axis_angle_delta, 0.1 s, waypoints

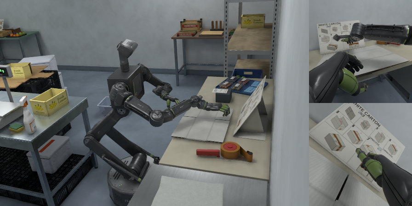R 716 -61 853, 50 1 -87, 87 4 50, 0, tips 64 96 80, 23 81 105, 4 84 111, -13 79 106, -32 69 91. L 372 -28 860, 28 -61 -74, -92 6 -39, 39, tips 15 -20 124, 21 -74 125, 4 -74 125, -12 -75 122, -28 -77 109. Base. Camera 865 -1900 1845, -29 86 -42, 96 28 -9

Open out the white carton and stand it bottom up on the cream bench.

right position: -0.1 0.1 -0.4; rotation: 0.43 0.72 -0.55 2.2; thumb: -0.1 0.0 0.0; index: 0.0 0.0 0.0; middle: 0.0 0.0 0.0; ring: 0.0 0.0 0.0; little: 0.0 0.0 0.0
left position: -0.2 -0.2 0.0; rotation: -0.99 -0.10 0.05 0.8; gripper: 4.0; thumb: 0.0 0.0 0.0; index: 0.0 0.0 0.0; middle: 0.0 0.0 0.0; ring: 0.0 0.0 0.0; little: 0.0 0.0 0.0
base: 0.0 0.0 0.0
